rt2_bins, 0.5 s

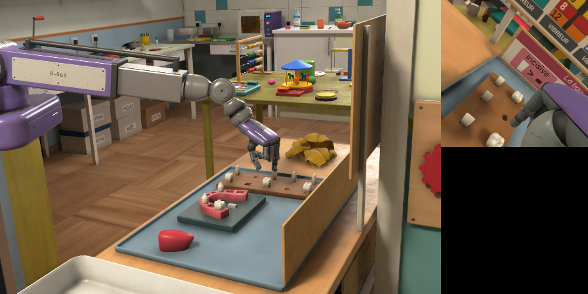R 785 -51 78, 0 0 -100, 94 -35 0, 13, tips 15 25 122, 15 70 123, 6 36 87, -9 31 79, -18 32 70. Base. Camera 786 -1348 539, -9 95 -30, 100 8 -5

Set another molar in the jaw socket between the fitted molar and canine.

0 128 129 127 128 128 126 220 128 128 128 128 128 128 128 128 128 128 128 128 128 128 128 128 128 128
